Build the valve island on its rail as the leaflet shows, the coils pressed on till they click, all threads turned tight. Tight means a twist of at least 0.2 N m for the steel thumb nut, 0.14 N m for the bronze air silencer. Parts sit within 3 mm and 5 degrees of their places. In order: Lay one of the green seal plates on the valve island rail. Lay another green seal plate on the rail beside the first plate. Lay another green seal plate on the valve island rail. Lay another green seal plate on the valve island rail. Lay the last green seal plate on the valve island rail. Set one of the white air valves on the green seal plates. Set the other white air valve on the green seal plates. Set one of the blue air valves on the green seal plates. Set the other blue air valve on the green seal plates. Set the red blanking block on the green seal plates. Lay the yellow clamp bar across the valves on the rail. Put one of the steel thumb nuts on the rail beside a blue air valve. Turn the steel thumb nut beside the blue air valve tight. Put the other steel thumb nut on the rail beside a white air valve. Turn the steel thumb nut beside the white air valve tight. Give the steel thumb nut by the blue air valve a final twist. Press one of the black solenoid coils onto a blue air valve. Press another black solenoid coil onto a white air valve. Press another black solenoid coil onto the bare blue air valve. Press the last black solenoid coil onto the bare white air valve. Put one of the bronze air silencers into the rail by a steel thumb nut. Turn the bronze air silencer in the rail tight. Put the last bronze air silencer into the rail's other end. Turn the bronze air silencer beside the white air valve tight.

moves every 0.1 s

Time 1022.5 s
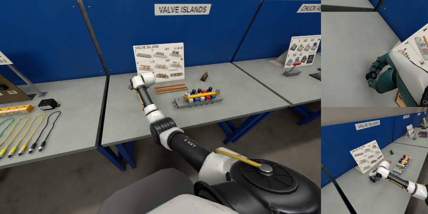C547 R469635401500600500445500584017t516532624i524564625m505564625r490540563l479539557e507600307 E477546

R499479499i498490497l500500498
R500467499r500500497l500500498
R502453498r500500497l501501498
R509445498500501500500
R526449497500503500500r500501498l500501498
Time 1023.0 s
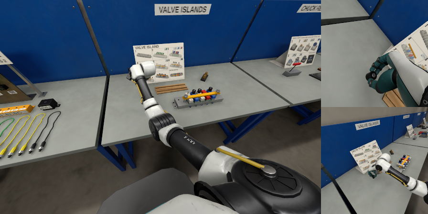C547 R470620401500600501445499584017t515532624i523564625m506564625r490540559l479540554e506596310 E477546

R544463496499505500500
R557480495499507500500
R563492495499507500500m500491496r499501499l500501499
R565498495500507500500
R565498495500507500500
